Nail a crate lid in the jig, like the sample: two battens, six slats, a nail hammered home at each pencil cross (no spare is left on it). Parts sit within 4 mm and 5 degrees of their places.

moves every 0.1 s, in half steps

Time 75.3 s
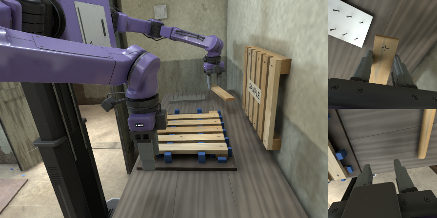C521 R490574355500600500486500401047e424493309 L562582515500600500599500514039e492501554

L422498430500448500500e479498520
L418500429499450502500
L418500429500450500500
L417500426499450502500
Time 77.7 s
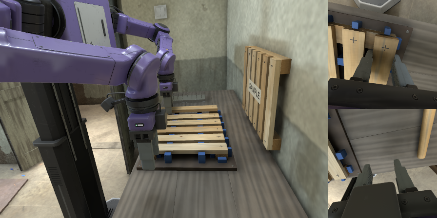C521 R490574355500600500486500401047e424493309 L502586463500600499514501599039e498508544

L500524500501502498500
L498526499
hold
hold
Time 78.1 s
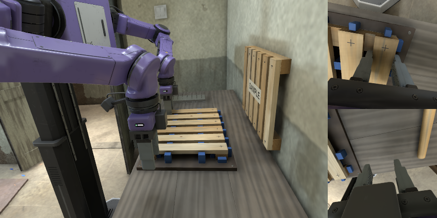C521 R490574355500600500486500401047e424493309 L502590463500600500515500599039e498509543

hold
hold
L500502500500500500510
L500502500500500500508
hold
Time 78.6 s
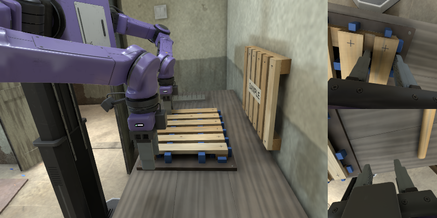C521 R490574355500600500486500401047e424493309 L502590463500600500514500599047e498509543

hold
L500482500
L500452500e499484509
L508436510498506499500
L521440529496520495500
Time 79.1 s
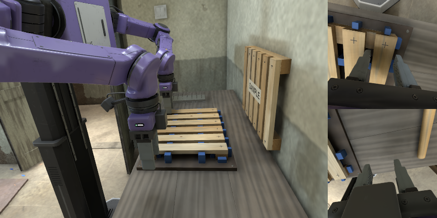C521 R490574355500600500486500401047e424493309 L502585463501600500515500599047e498507544

L533452547494532491500
L541460557492540487500
L542466563490544486500
L544466564491546484500
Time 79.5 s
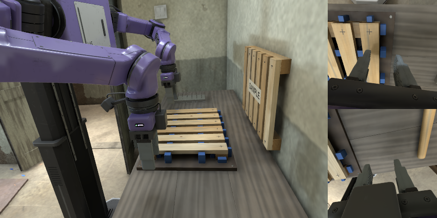C521 R490574355500600500486500401047e424493309 L508578471506600495534503594047e491502554

L544466564491546484500
L545466562491544484500
L543466561490544486500
L542466563492544487500
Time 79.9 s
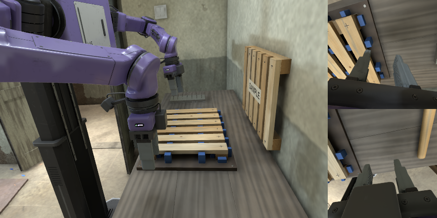C521 R490574355500600500486500401047e424493309 L514572481512599488556504583047e480496564

L542466563492546487500
L542466563491546484500
L543466561491546484500
L543466561491544484500
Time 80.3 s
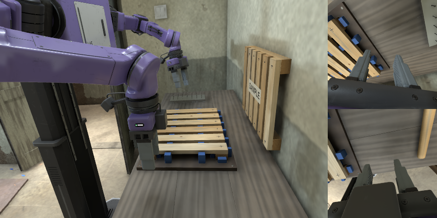C521 R490574355500600500486500401047e424493309 L521567491515597480575503567047e469492570

L536472551493538488500
L524482536496524492500
hold
hold
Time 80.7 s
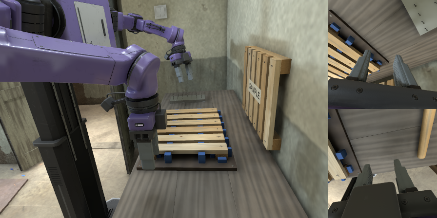C521 R490574355500600500486500401047e424493309 L526563497516595474584500554047e463490572

hold
hold
B499500500
B490500500
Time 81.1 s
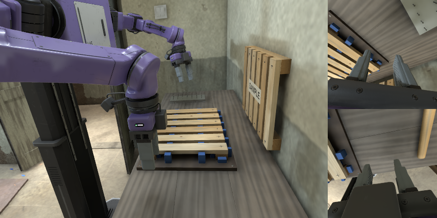C521 R489574355500600500486500401047e424493309 L526563497516595474585500553047e462490572

B475500500
B461500501
L487492501499500497500 B456500501
B460500501
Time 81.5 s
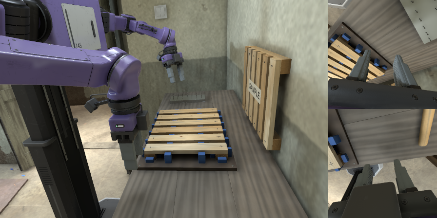C521 R476574357500600500487500401047e411493311 L512563500516595474585500553047e449490574

B474500500
hold
hold
hold
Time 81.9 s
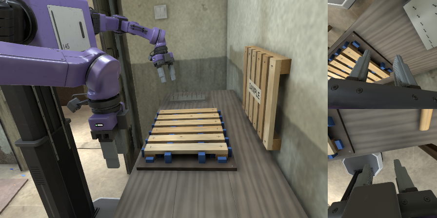C521 R470574358500600500487500401047e405493312 L506563501517595474585500553047e442490576

hold
hold
hold
hold
